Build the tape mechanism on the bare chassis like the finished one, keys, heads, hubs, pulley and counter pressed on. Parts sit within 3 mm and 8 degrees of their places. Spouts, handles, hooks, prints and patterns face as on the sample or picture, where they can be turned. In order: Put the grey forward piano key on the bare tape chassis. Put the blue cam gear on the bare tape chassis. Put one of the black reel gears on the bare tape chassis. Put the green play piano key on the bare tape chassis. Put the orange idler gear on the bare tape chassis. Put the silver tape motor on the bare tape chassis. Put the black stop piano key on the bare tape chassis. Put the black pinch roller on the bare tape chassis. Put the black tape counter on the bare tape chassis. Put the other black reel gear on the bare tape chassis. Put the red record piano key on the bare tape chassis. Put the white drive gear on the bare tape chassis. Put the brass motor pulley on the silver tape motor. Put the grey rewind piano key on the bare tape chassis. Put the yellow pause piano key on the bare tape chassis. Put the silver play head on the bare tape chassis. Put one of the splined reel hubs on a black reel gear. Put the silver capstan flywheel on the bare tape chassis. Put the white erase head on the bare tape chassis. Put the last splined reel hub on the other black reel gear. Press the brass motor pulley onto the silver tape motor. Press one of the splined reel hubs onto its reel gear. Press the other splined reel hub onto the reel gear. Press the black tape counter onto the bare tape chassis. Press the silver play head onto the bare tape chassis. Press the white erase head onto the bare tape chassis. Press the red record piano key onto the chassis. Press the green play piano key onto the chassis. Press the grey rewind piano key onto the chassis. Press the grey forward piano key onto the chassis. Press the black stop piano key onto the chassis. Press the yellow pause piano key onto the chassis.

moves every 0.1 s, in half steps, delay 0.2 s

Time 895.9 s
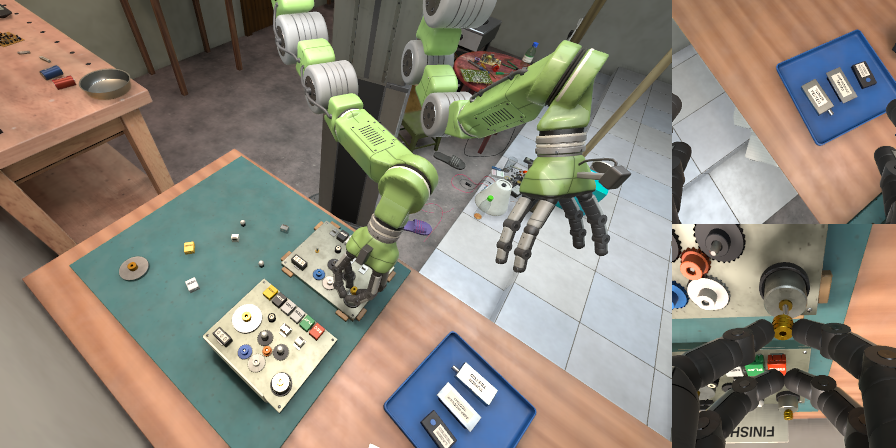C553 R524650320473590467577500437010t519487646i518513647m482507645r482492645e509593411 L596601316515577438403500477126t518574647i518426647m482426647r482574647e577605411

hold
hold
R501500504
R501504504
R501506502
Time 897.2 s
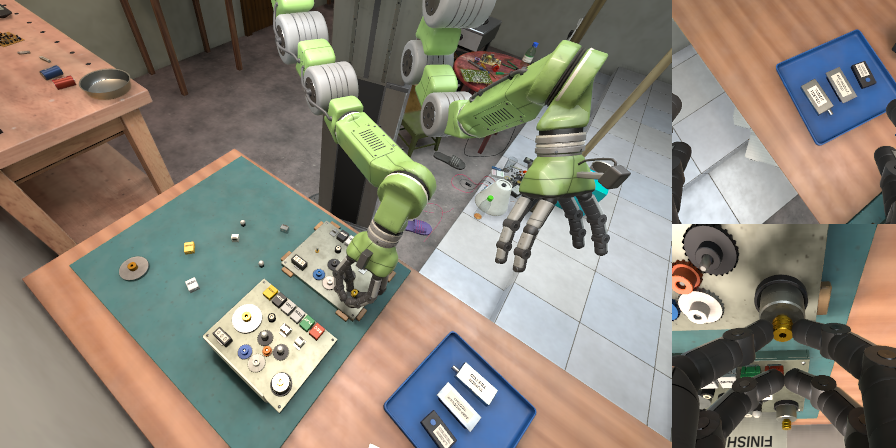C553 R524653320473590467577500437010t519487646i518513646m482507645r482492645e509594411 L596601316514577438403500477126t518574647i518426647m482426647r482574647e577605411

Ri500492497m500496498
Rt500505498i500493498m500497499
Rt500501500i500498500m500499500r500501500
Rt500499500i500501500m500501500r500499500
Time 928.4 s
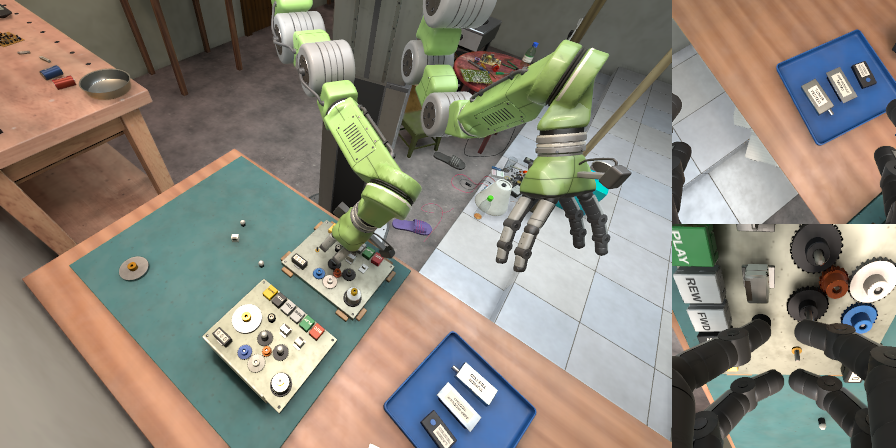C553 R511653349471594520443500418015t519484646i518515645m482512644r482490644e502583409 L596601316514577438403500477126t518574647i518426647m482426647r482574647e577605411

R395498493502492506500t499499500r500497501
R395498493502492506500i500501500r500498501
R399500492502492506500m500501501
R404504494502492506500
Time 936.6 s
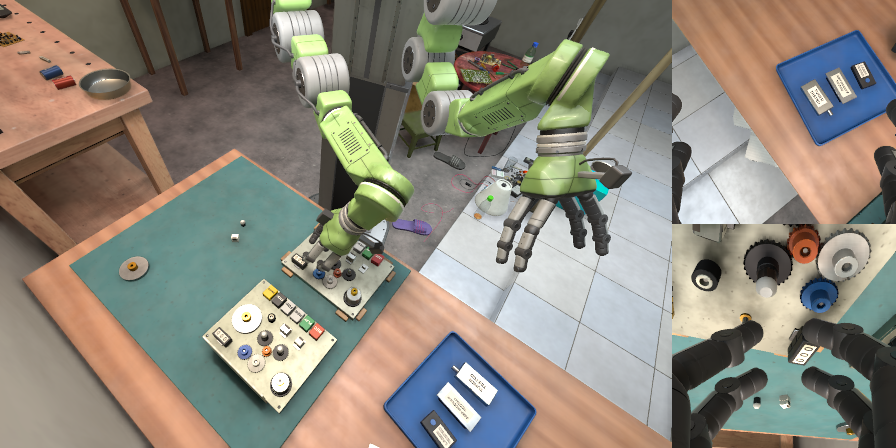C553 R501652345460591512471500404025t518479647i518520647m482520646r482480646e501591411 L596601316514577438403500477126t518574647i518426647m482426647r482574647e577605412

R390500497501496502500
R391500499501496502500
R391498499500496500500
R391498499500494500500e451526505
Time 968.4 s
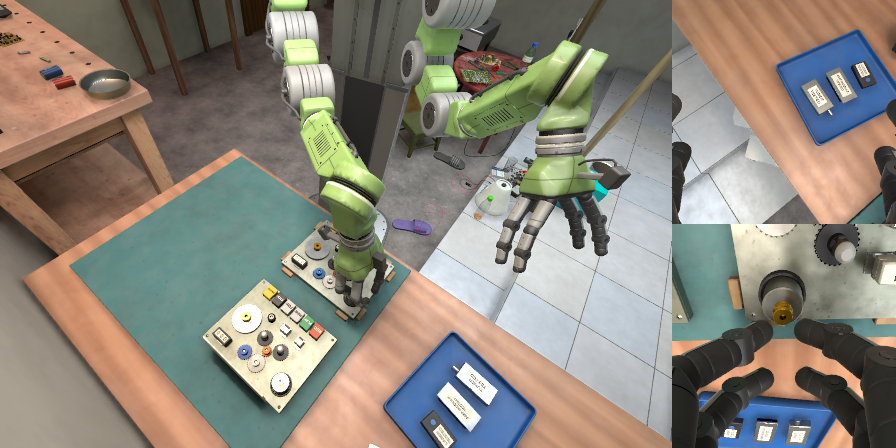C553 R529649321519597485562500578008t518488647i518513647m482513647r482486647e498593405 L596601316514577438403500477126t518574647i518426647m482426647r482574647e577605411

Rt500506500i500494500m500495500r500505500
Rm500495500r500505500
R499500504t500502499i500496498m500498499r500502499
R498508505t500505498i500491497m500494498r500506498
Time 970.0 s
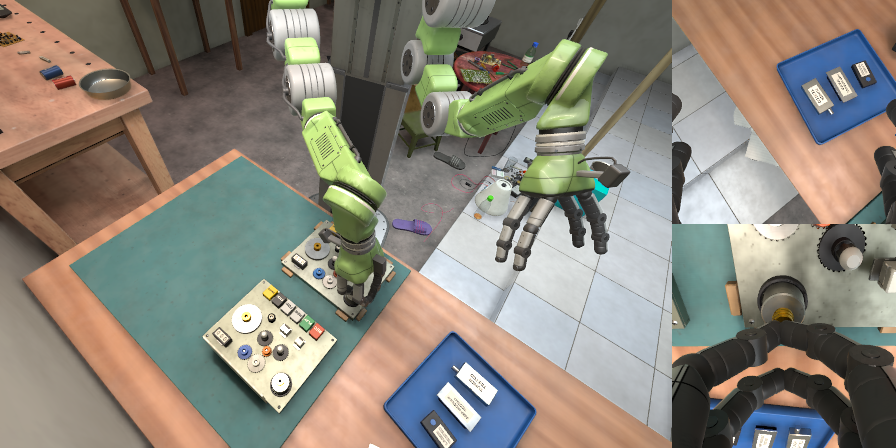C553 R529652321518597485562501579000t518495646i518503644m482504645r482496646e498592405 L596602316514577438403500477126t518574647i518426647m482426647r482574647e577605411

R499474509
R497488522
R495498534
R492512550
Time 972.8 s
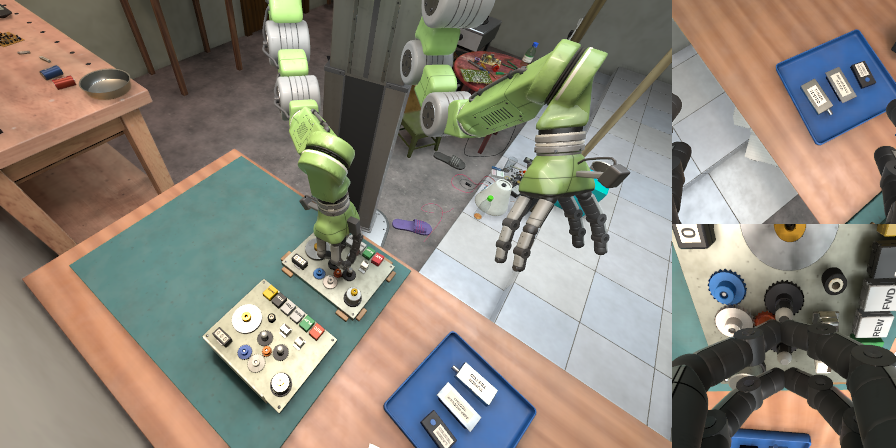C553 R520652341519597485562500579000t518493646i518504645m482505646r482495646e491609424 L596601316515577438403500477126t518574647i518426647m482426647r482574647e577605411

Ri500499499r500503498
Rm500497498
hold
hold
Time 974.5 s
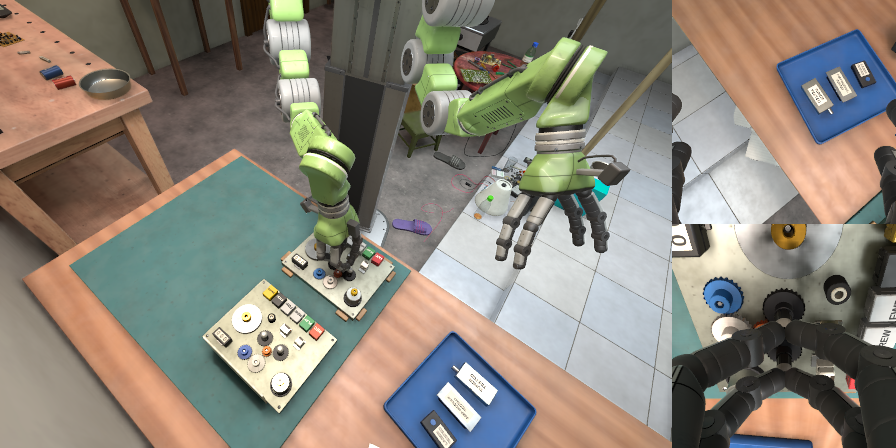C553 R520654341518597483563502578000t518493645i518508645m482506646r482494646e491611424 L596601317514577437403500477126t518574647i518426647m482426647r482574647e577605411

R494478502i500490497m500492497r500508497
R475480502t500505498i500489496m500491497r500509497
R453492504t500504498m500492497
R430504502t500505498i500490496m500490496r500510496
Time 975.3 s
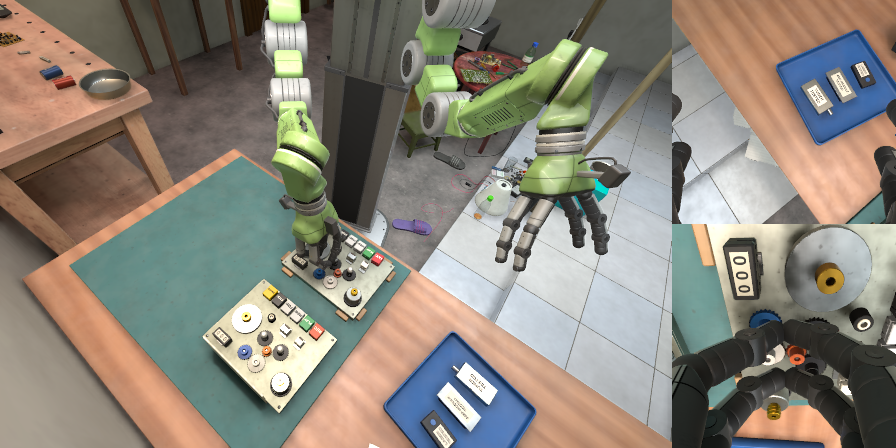C553 R505652341519597485562500578000t518494646i518506646m482506646r482495646e484611425 L596601316514577438403500477126t518574647i518426647m482426647r482574647e577605411

R491524505t500502499i500496498m500495498r500505498
R500536506t500501500i500497499m500497499r500503499
R502550510t500509496i500485493m500485493r500515492
R500556513t500512494i500481490m500480489r500520489
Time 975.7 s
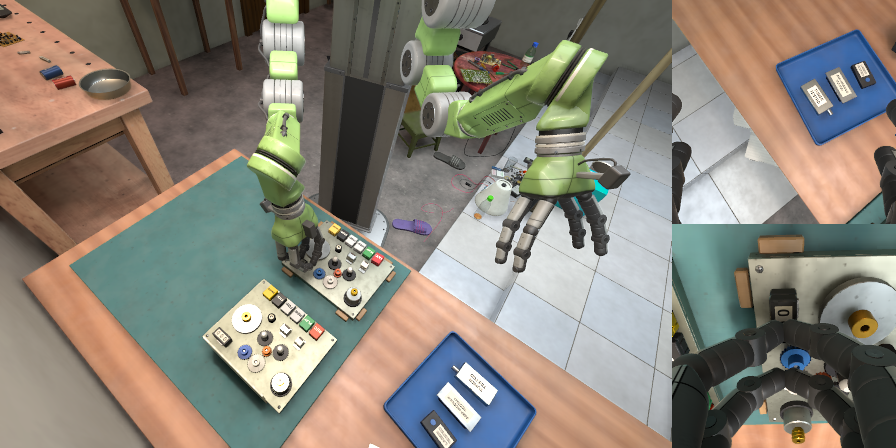C553 R499655341519597484562500578000t518494645i518506645m482506646r482494646e483613425 L596601316514577438403500477126t518574647i518426647m482426647r482574647e577605411

R500560513t500513494i500480491m500479489r500521489
R500560511t500514494i500479490m500479488r500522488
R502552510t501515494i500478490m500478487r500523487
R500528506t501515493i500477489m500476486r500524486
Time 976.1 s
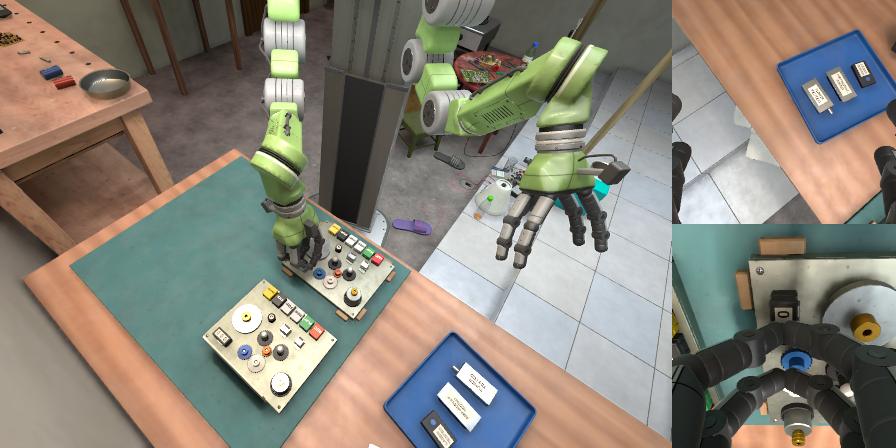C553 R499656341517597482562503578000t518495644i518505644m482505646r482495646e483613426 L596601317514577437403500477126t518574647i518426647m482426647r482574647e577605411

R501504502t501516493i500476488m500475486
R500490500t501518492i500476487m500474485r500526485
R505482502t500518491i500474485m500473484r500527484
R526480508t500519490i500472483m500472483r500528483
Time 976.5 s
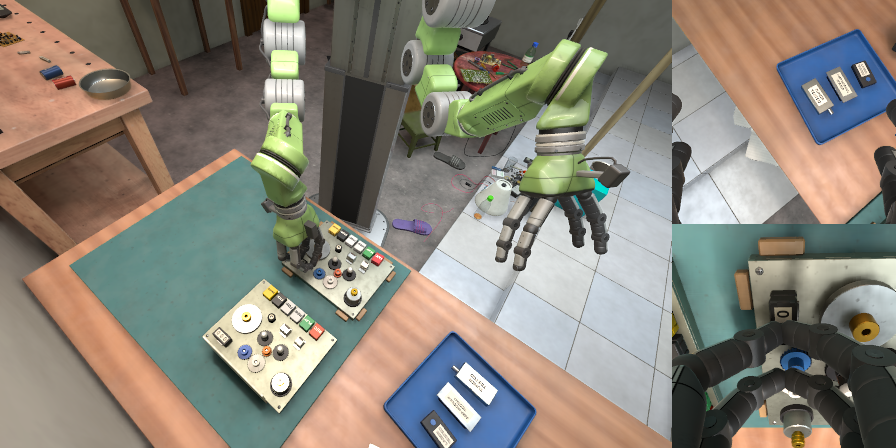C553 R499655341517597485562501578000t518495645i518505645m482505646r482495646e483612425 L596601316514577438403500477126t518574647i518426647m482426647r482574647e577605411

R552484513t500519489i500471482m500471482r500529482
R574492516t500520488i500470481m500470481r500530480
R588494515t500521488i500469480m500469480r500531480
R592496514t500521487i500468479m500468479r500532478
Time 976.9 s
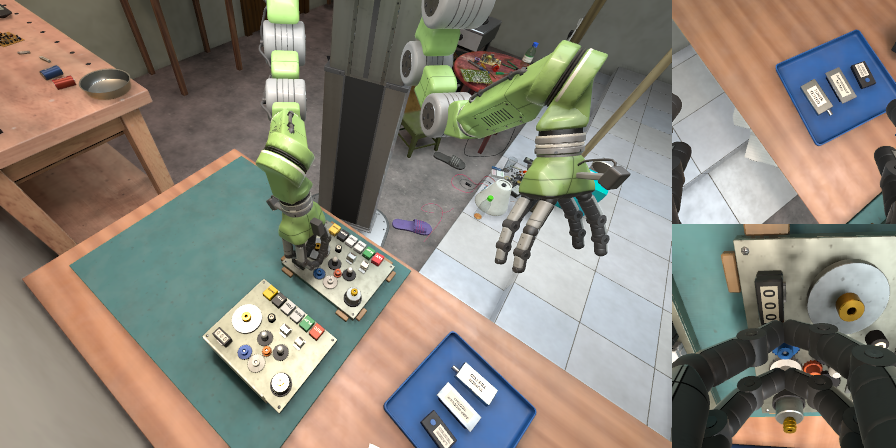C553 R506652342519597485562500578000t518495645i518505645m482505645r482495646e487611425 L596601316515577438403500477126t518574647i518426647m482426647r482574647e577605411

R588498513t500522486i500467478m500468478r500533477
R570506511t500519488i500471481m500472481r500529480
R548514510t500512493i500480489m500480489r500520488
R524518508t500505497i500490495m500490495r500510495
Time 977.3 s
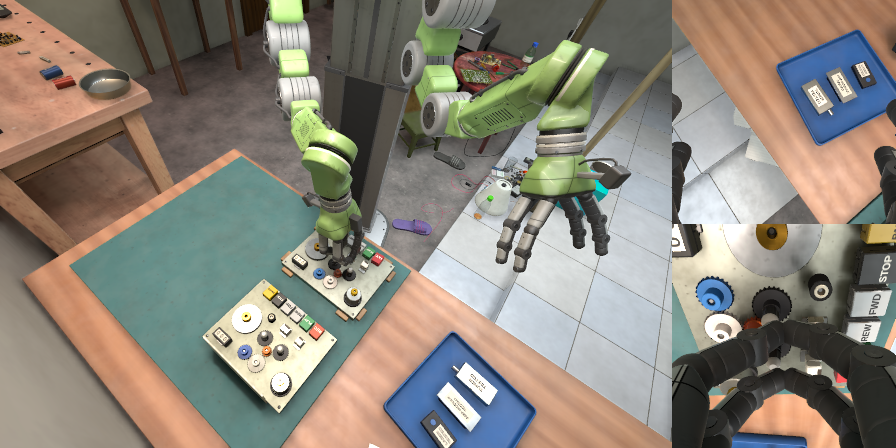C553 R525652344518597485563500578000t518495645i518505645m482505645r482495646e494610426 L596601316514577438403500477126t518574647i518426647m482426647r482574647e577605411

R506524506t500498500i500500499m500500499r500501499
R496536508r500501499
R495548510
R493552511t500516491i500478488m500476485r500524485
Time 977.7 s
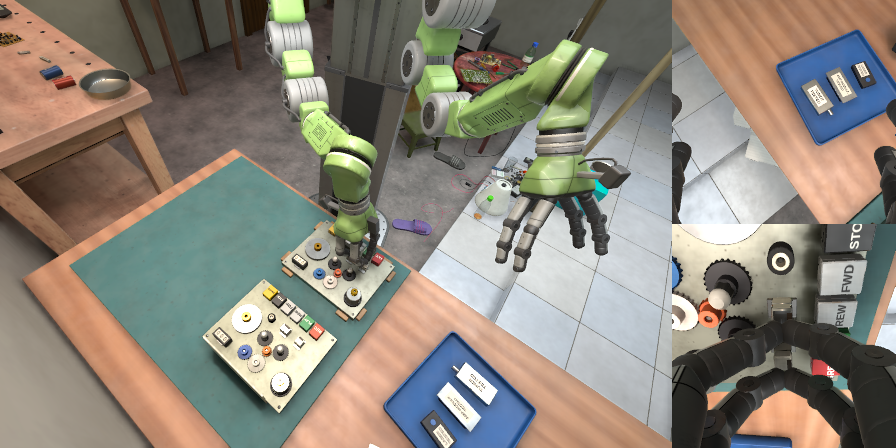C553 R530656345519597485562500578000t518493645i518506645m482507646r482494646e495612427 L596601316514577438403500477126t518574647i518426647m482426647r482574647e577605411

R493556509t500529481i500463474m500461469r500539468
R493556509t501530481i500463474m500461469r500539468
R495548510m500461469r500539468
R496522508t501529482i500463474m500460469r500540468
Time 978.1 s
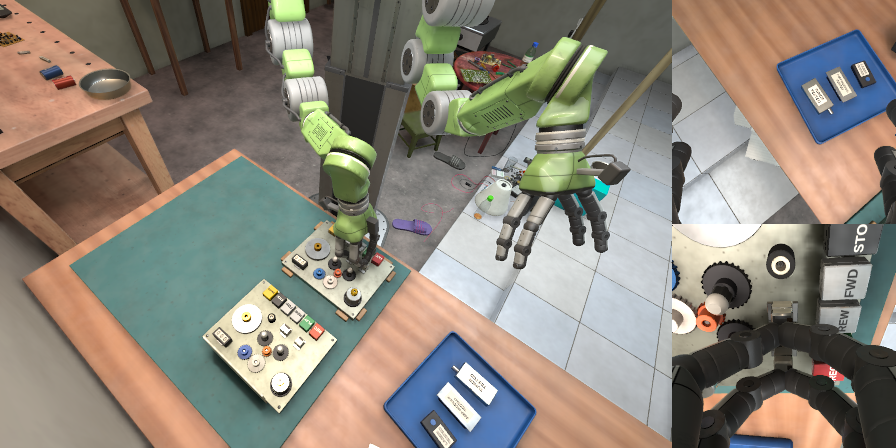C553 R529657345518597483563502578000t517494643i518503641m482505644r482496644e495612427 L596601317514577437403500477126t518574647i518426647m482426647r482574647e577605411

R498498505t501530481i500462473m500459468r500541467
R497484503t502531479i500462471m500458466r500542465
R500476500t501533478i500461469m500458465r500543464
R516478490t501534477i500459467m500457464r500544463
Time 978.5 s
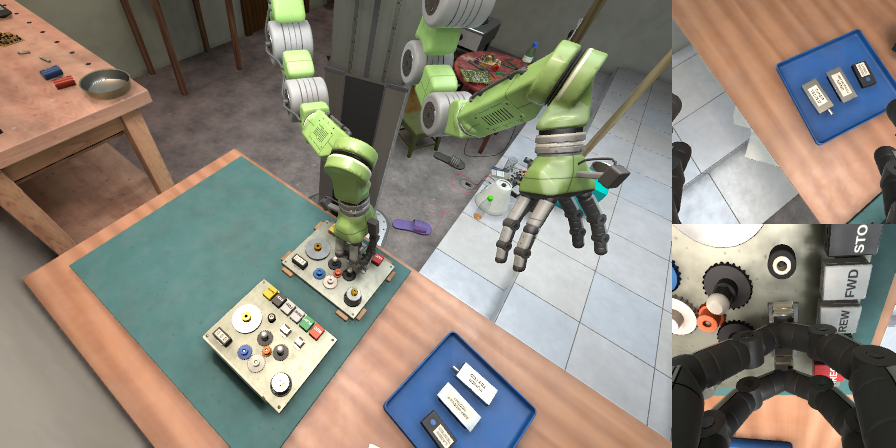C553 R529656345518597485562500578000t517494645i518502642m482505644r482496644e495611426 L596602316514577438403500477126t518574647i518426647m482426647r482574647e577605411

R529490481t500534476i500459466m500456463r500545462
R534498475t500499501i500505504m500502502r500499502
R530504476t500502501i500502504m500499502r500500502
R517512488
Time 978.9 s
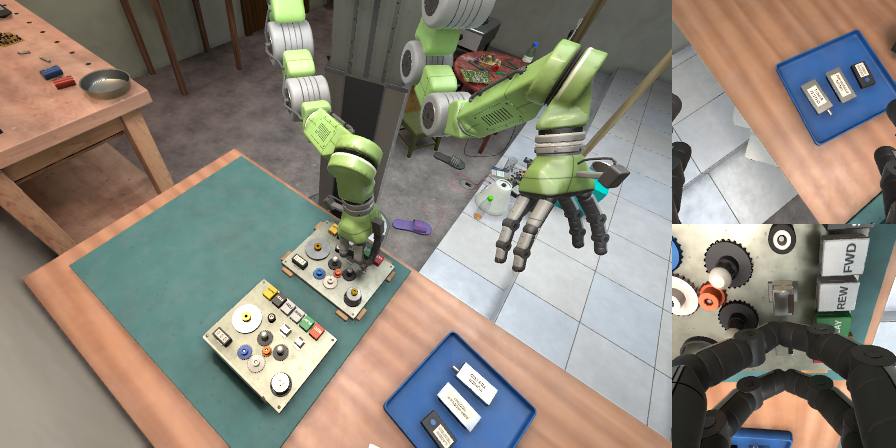C553 R533653342519597485563500578000t518494645i518502643m482505644r482496645e498607422 L596601317515577437403500477126t518574647i518426647m482426647r482574647e577605411

R504522499t501513493i500484491m500482490r500519490
R497540510t501508496i500492496m500490495r500511495
R494556513t500504498i500498500m500495498r500507498
R497558514t500514494i500489497m500483492r500518491
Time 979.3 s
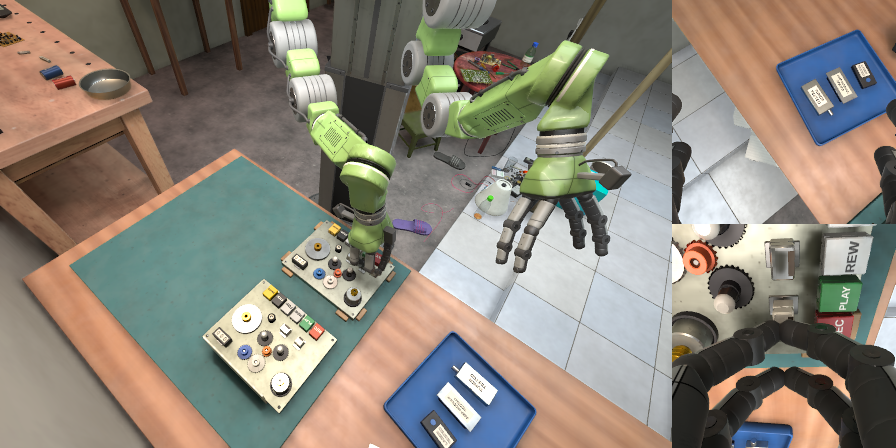C553 R537655339519597485562500578000t518492647i518502643m482505646r482494647e499607420 L596601316514577438403500477126t518574647i518426647m482426647r482574647e577605411

R496560512t500529483i500471482m500464475r500537473
R494560513t500540470i500458463m500451453r500549452
R493552511t501540470i500457462m500451452r500550451
R496526506
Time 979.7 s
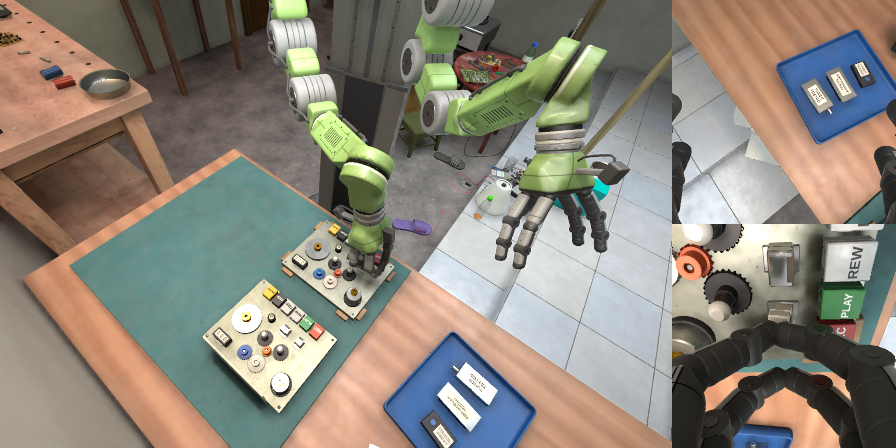C553 R537656339518597483563502578000t518492646i518500641m482505646r482496646e499607421 L596601317514577437403500477126t518574647i518426647m482426647r482574647e577605411

R497498503m500452454r500549452
R497484503
R497474503
R498472505i500458461m500452453
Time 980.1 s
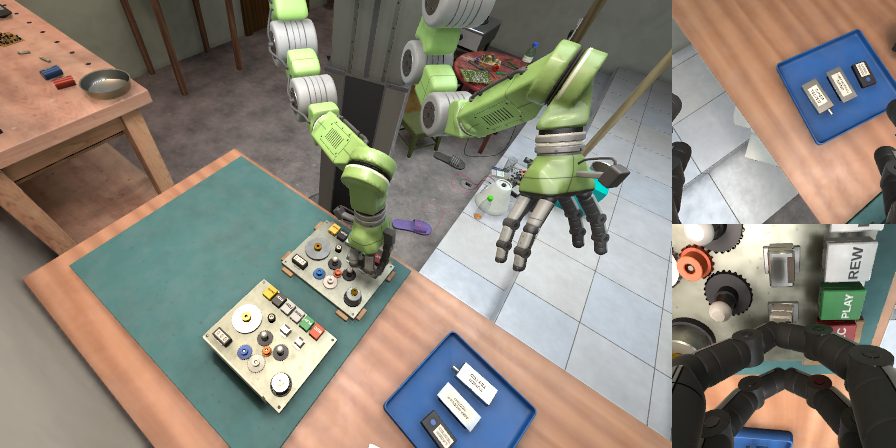C553 R537656339518597485562500578000t518492646i518500642m482504646r482496646e500606420 L596602316514577438403500477126t518574647i518426647m482426647r482574647e577605411

R498478505
R499490504
hold
hold
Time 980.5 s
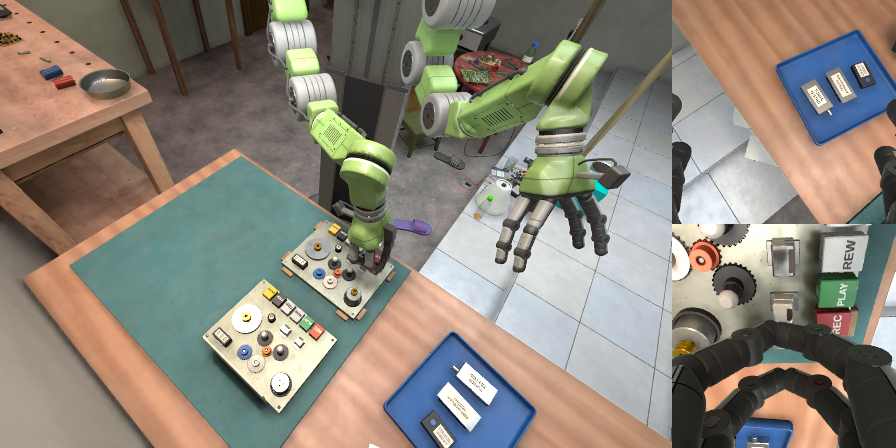C553 R536652339519597485563500578000t518492646i518499642m482504645r482496646e499605420 L596601317514577437403500477126t518574647i518426647m482426647r482574647e577605411

Rt500537473i500461465m500455458r500546457
R502498506t500532479i500467474m500460467r500540466
R516500515t500526484i500474482m500467476r500534475
R532506525t500519489i500482489m500475484r500526483
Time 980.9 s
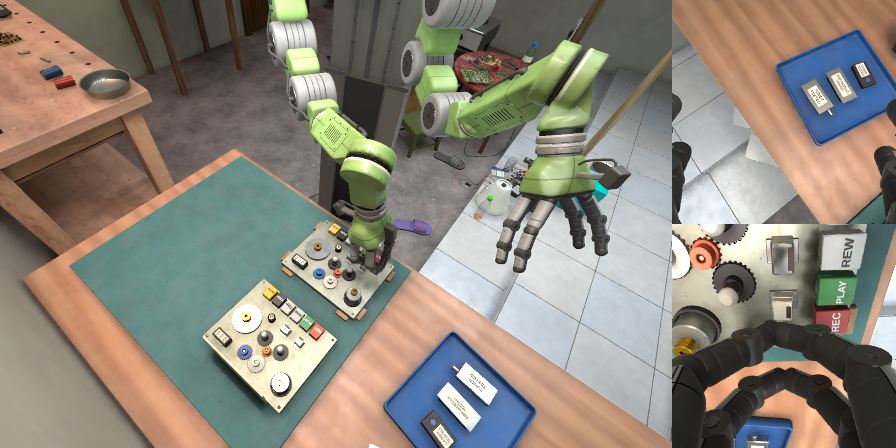C553 R537652339519597485562500578000t518492646i518500642m482504645r482496646e499605420 L596601316514577438403500477126t518574647i518426647m482426647r482574647e577605411

R540512528t500512493i500490494m500485490r500516489
R535516526t500505497i500499500m500494496r500506495
R521522516t500501499i500505503m500500499r500501499
R505526509i500505502r500501499
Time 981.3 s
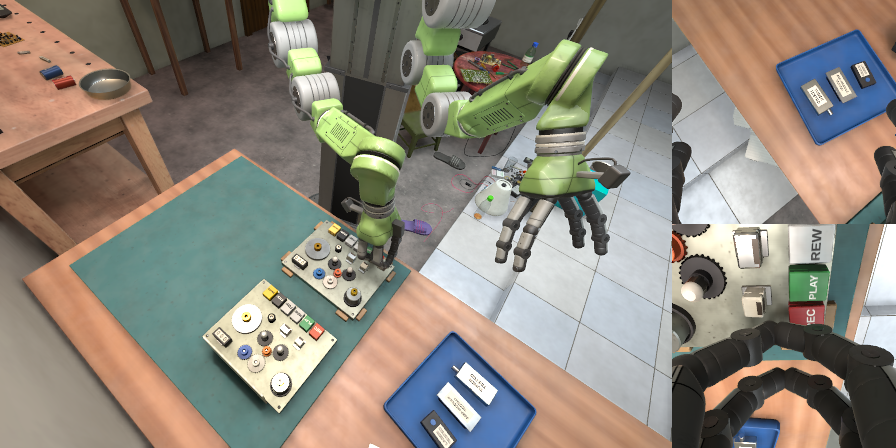C553 R543653343519597485562500578000t518491646i518501642m482505645r482495645e502607423 L596601316515577438403500477126t518574647i518426647m482426647r482574647e577605411

R498528505
R496530508t501510495i500490494m500487493r500513492
R499522509t501524485i500469478m500467476r500534475
R501510508502498499500t501535474i500456459m500454456r500546456
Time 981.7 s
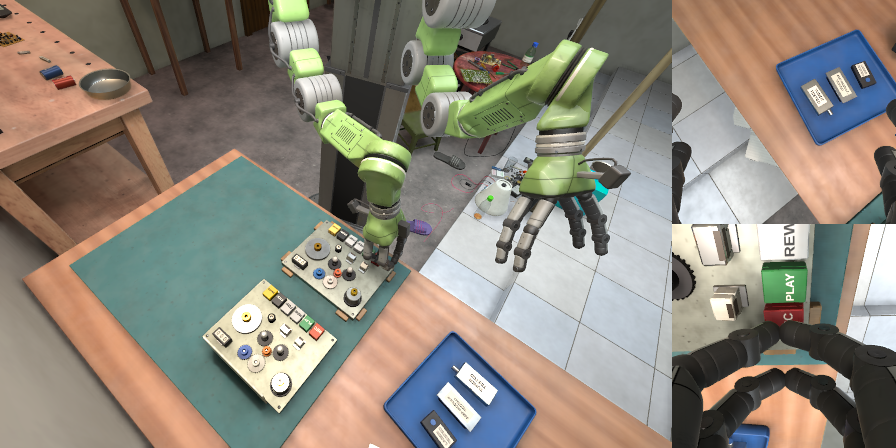C553 R545656344519597484563501578000t518492645i518505644m482507645r482494645e502608424 L596601316515577438403500477126t518574647i518426647m482426647r482574647e577605411

R502494506t501535473i500457459m500454456r500546456
R498482507t501536473i500457460m500454457r500546457
R488482513i500457461m500454458
R478490521t500536474r500547458
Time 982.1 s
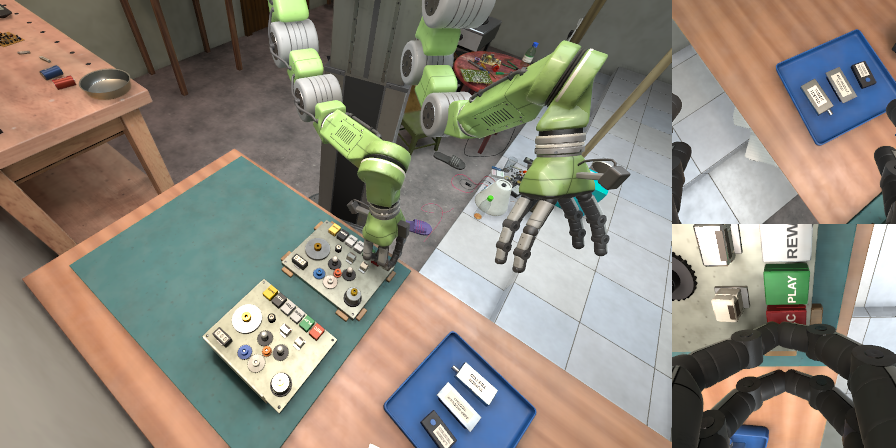C553 R545656344519597485562501579000t518493644i518502642m482505643r482496643e502608424 L596601316514577438403500477126t518574647i518426647m482426647r482574647e577605411

R472498523i500456460m500453458r500547457
R477500519
R485510512t500531479i500461468m500458466r500542465
R494522506t500525484i500467477m500464474r500535474
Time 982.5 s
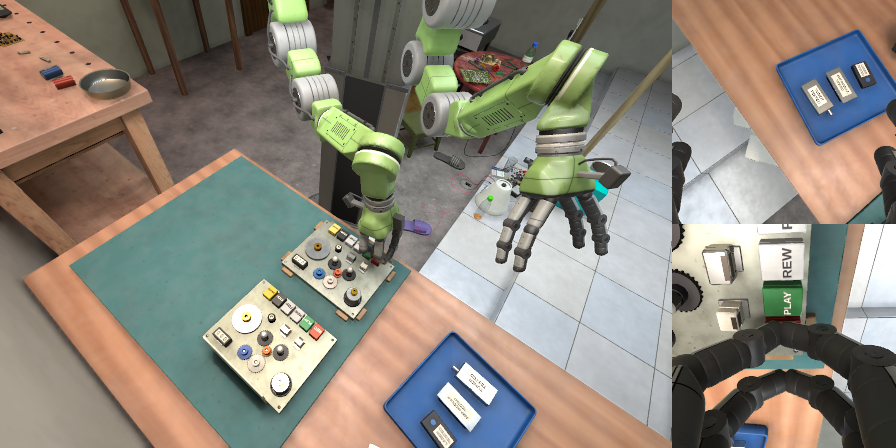C553 R541654347519597484562500579000t518494644i518503643m482505644r482497644e500610428 L596601316514577438403500477126t518574647i518426647m482426647r482574647e577605411

R498528505t500519488i500475484m500472481r500528481
R500526506t500513493i500483491m500480489r500520489
R500520506t500505498i500492497m500490495r500510495
R499510504t501510495i500485492m500482490r500517490
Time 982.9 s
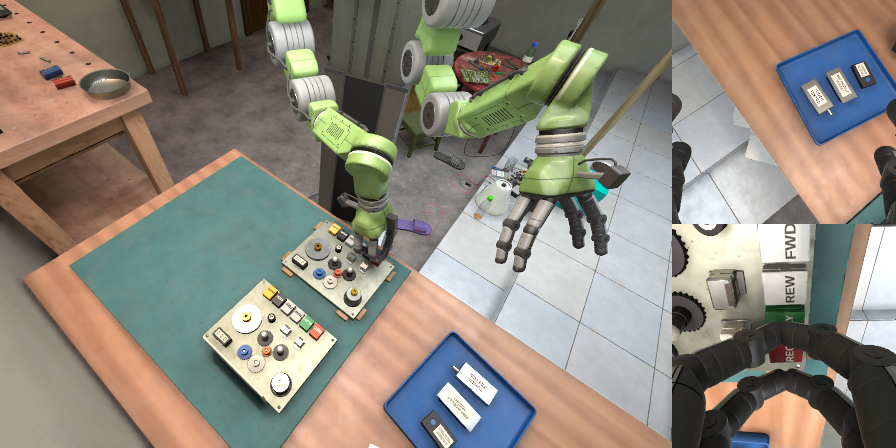C553 R539657348519597484562501578000t518494644i518504643m482505645r482496644e499611428 L596601316514577438403500477126t518574647i518426647m482426647r482574647e577605411

R501494502t501525484i500466475m500464473r500536472
R497484503t501535473i500455457m500453455r500547454
R487482511t500536473i500455458m500453455
R478490521t500536473m500453456r500546456
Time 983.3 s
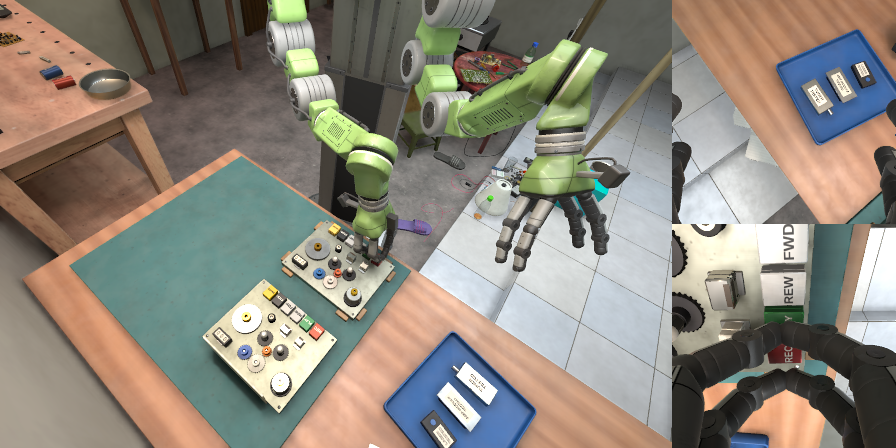C553 R540656348519597485562500579000t518494644i518503643m482505644r482496644e499611428 L596601316514577438403500477126t518574647i518426647m482426647r482574647e577605411

R475496524r500546456
R478500521i500455459m500452456r500547456
R485510512
R493522505t501533476i500458464m500455461r500544461
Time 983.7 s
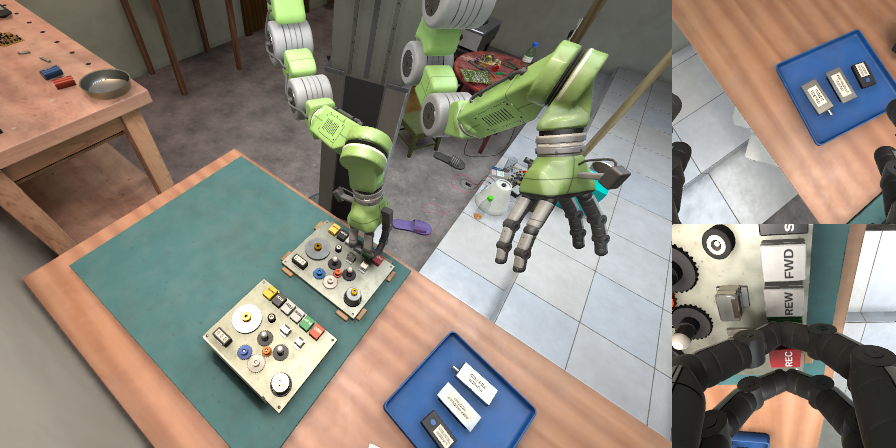C553 R536654352519597484562500579000t518494644i518503643m482505644r482496644e496613432 L596601317514577438403500477126t518574647i518426647m482426647r482574647e577605411

R499528503t501528481i500464472m500461469r500539469
R500524506t500522486i500470479m500468477r500532477
R498520507t500515492i500478487m500476485r500524485
R499510504t500519489i500472482m500470480r500530480
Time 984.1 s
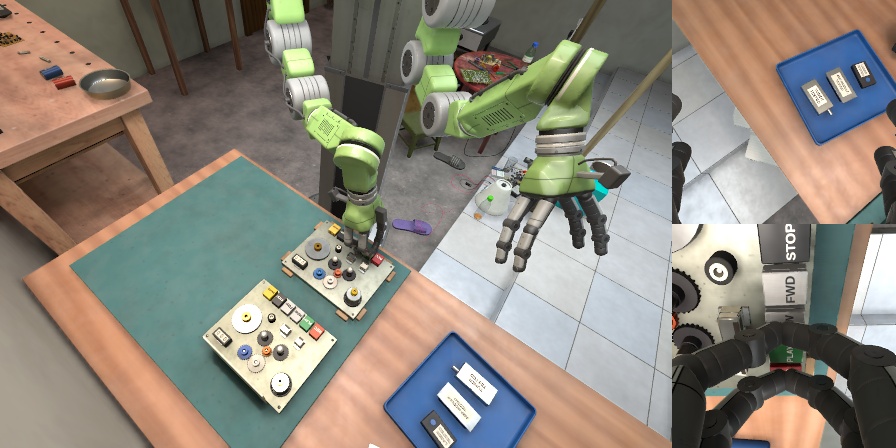C553 R534657352519597484562501579000t518495644i518504644m482505644r482496644e496614433 L596601316514577438403500477126t518574647i518426647m482426647r482574647e577605411

R501494502t501532476i500457462m500455459r500544459
R499482503t501535473i500455457m500453454r500547454
R489482510i500455458m500453455r500547455
R478490521i500455458m500453456
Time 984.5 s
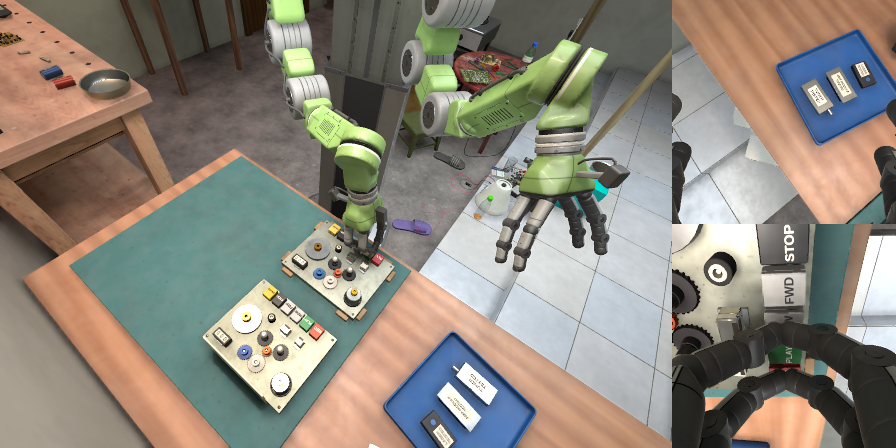C553 R535656352519597485562500579000t518494644i518503643m482505644r482496644e496613432 L596601316514577438403500477126t518574647i518426647m482426647r482574647e577605411

R473498527t500536473
R478500521m500452455
R487510511i500454458r500547455
R493522505t500536473r500548455
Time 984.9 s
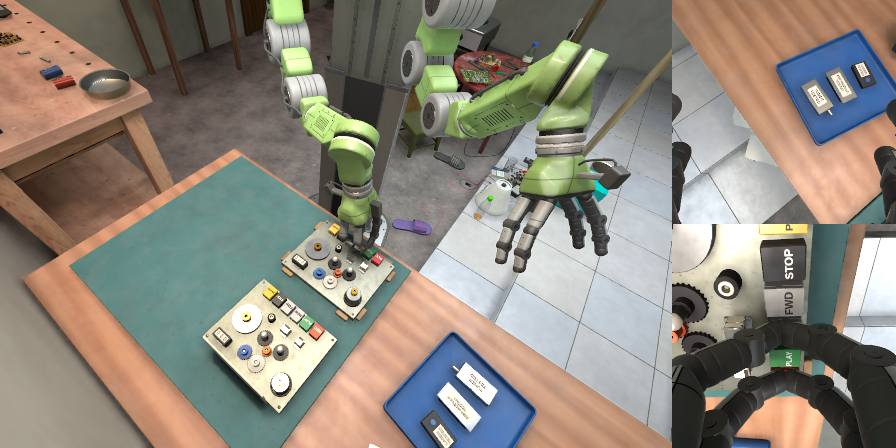C553 R531654356519597484562500579000t519495644i518503643m482505644r482497644e494615436 L596601316514577438403500477126t518574647i518426647m482426647r482574647e577605411

R497528503t500531479i500459467m500457465r500542465
R498524505t500525484i500465475m500464473r500536473
R498520507t500498503i500501503m500500502r500498502
R499510504
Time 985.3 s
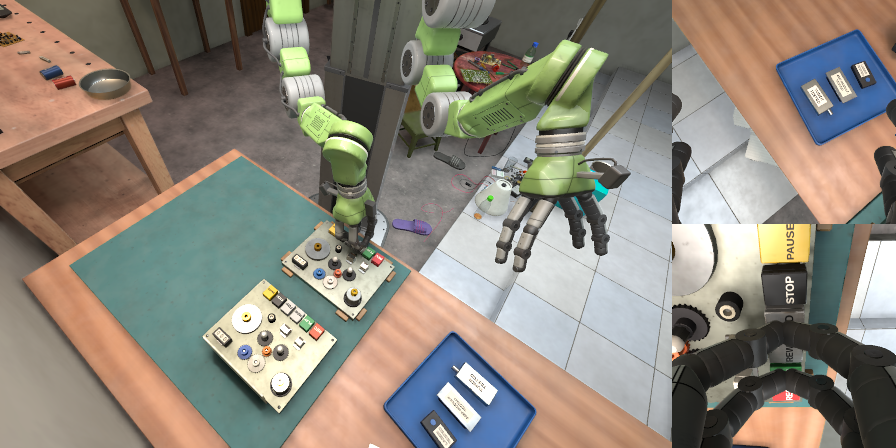C553 R529657356519597484562501579000t518496644i518504644m482505645r482496645e493616437 L596601316514577438403500477126t518574647i518426647m482426647r482574647e577605411

R501496502r500499501
R496486501t500505497i500490495m500488494r500512494
R488486509t500522486i500468478m500466477r500534477
R477492519t500536473i500454458m500452457r500548457
